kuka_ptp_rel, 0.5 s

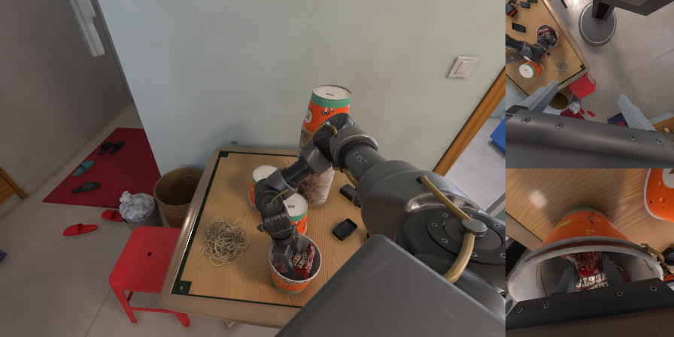R joints 74 44 -124 103 -65 -10 -58, 321 -392 93, -31 -16 -94, 45 -89 0, 41. L joints 160 -10 -146 67 76 93 -69, 387 -27 783, 0 0 -100, 0 100 0, 110. Torso joints 890. Camera 116 -53 834, 58 -47 -66, -63 -78 0

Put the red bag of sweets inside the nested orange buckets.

R: PTP_REL {A1 -2.96, A2 7.96, A3 0.96, A4 5.93, A5 11.11, A6 -10.95, A7 -5.81}
R: GRIP(40.2)
L: PTP_REL {A1 -0.14, A2 0.06, A3 -0.14, A4 -0.06, A5 0.08, A6 0.02, A7 -0.07}
